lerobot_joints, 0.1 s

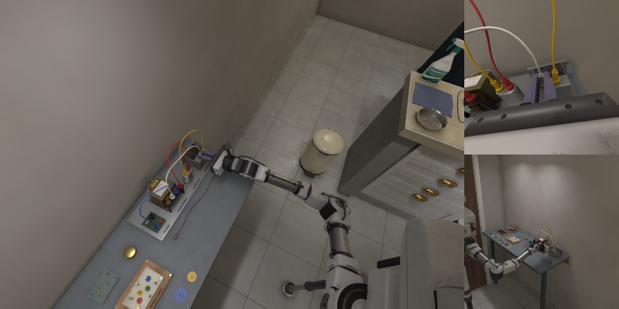R joints 91 72 -83 99 51 -28 23, 841 -364 105, 95 -9 -29, -9 -100 0, 10. Torso joints 608. Base. Camera 575 115 960, 15 -53 -84, -92 -38 7
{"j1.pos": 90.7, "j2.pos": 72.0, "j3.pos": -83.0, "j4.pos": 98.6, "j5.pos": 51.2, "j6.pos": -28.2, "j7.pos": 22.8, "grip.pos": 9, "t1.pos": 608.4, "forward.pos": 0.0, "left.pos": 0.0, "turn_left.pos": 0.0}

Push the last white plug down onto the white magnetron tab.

{"j1.pos": 90.1, "j2.pos": 71.3, "j3.pos": -83.6, "j4.pos": 97.5, "j5.pos": 50.9, "j6.pos": -27.7, "j7.pos": 22.3, "grip.pos": 0, "t1.pos": 608.1, "forward.pos": 0.1, "left.pos": 0.0, "turn_left.pos": 0.0}
